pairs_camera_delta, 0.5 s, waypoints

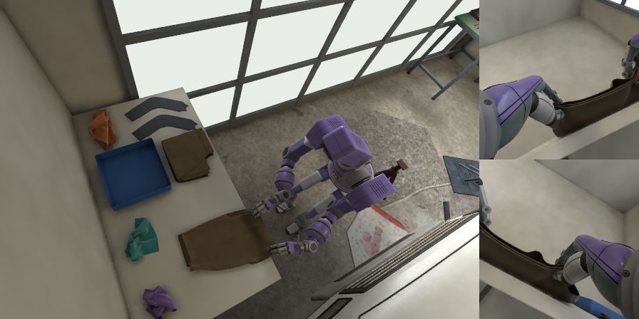R 86 309 1478, -82 57 -7, -14 -32 -94, 0, tips 14 41 124, 22 54 126, 4 56 125, -13 50 122. L 173 467 1411, -98 20 10, 16 35 92, 0, tips 14 -44 122, 22 -57 126, 2 -52 125, -13 -48 122. Base. Camera 1469, 15 -46 -87

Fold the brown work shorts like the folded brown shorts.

R: position x=-15 y=-16 z=-54 rotation rx=+7.7 ry=+14.4 rz=-6.4 thumb thumb_x=+5 thumb_y=+33 thumb_z=-18 index index_x=-3 index_y=-22 index_z=-11 middle middle_x=+1 middle_y=-9 middle_z=-4 | L: position x=-15 y=-15 z=-54 rotation rx=+7.6 ry=+14.1 rz=-6.1 grip=+1 thumb thumb_x=+6 thumb_y=-30 thumb_z=-16 index index_x=-3 index_y=+23 index_z=-11 middle middle_x=+3 middle_y=+10 middle_z=-5 ring ring_x=+0 ring_y=+1 ring_z=+0 | base forward=+0 left=+0 turn_left=+0.0
